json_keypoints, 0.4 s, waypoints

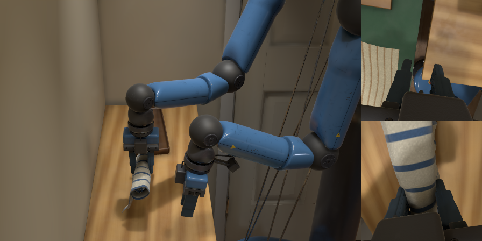R 541 0 114, 1 0 -100, 98 -21 1, 38. L 468 221 142, 17 -4 -99, -23 -97 0, 30. Base. Camera 726 1161 978, -21 -83 -52, -97 24 1
{"right": {"points": [539.9, -0.1, 234.0, 512.8, 6.3, 113.8, 569.1, -6.0, 114.2]}, "left": {"points": [447.7, 226.1, 260.1, 462.0, 196.7, 141.9, 473.4, 245.2, 141.7]}, "base": [0.0, 0.0, 0.000]}

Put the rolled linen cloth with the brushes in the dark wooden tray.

{"right": {"points": [494.1, -88.0, 237.3, 468.8, -83.2, 117.2, 519.8, -92.9, 117.3]}, "left": {"points": [447.2, 225.3, 260.4, 461.5, 196.0, 142.3, 472.8, 244.6, 142.2]}, "base": [-0.1, 0.0, 0.000]}
